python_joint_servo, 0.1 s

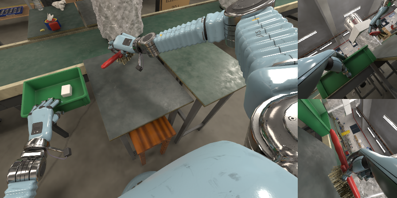R joints 79 64 -93 89 -6 -19 76, 712 -176 892, 46 -22 -86, 73 64 23, 32, tips 17 66 127, 26 114 128, 6 114 128, -10 65 57, -22 62 50. L joints -1 30 -12 110 7 -11 23, 549 180 818, 55 -19 -81, -79 19 -58, 0, tips 17 -79 124, 25 -97 128, 6 -95 126, -11 -93 122, -28 -96 105. Torso joints 353. Camera 123 -33 1299, 51 -27 -82, -46 -89 0
right.servo_j([1.376, 1.112, -1.622, 1.557, -0.107, -0.330, 1.328])
right.gripper.move(0.032)
right.move_thumb(0.017, 0.066, 0.127)
right.move_index(0.026, 0.114, 0.128)
right.move_middle(0.006, 0.114, 0.128)
right.move_ring(-0.010, 0.065, 0.057)
right.move_little(-0.022, 0.062, 0.050)
left.servo_j([-0.013, 0.523, -0.206, 1.913, 0.124, -0.196, 0.398])
left.gripper.move(0.000)
left.move_thumb(0.017, -0.079, 0.124)
left.move_index(0.025, -0.097, 0.128)
left.move_middle(0.006, -0.095, 0.126)
left.move_ring(-0.011, -0.093, 0.122)
left.move_little(-0.028, -0.096, 0.105)
torso.move(0.353)

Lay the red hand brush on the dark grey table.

right.servo_j([1.395, 1.104, -1.670, 1.512, -0.081, -0.404, 1.380])
right.gripper.move(0.017)
right.move_thumb(0.016, 0.081, 0.123)
right.move_index(0.024, 0.100, 0.125)
right.move_middle(0.006, 0.101, 0.123)
right.move_little(-0.021, 0.062, 0.050)
left.servo_j([-0.073, 0.562, -0.240, 2.047, 0.136, -0.226, 0.397])
left.move_thumb(0.017, -0.088, 0.121)
left.move_index(0.023, -0.087, 0.123)
left.move_middle(0.006, -0.093, 0.125)
left.move_ring(-0.011, -0.094, 0.122)
left.move_little(-0.028, -0.094, 0.104)
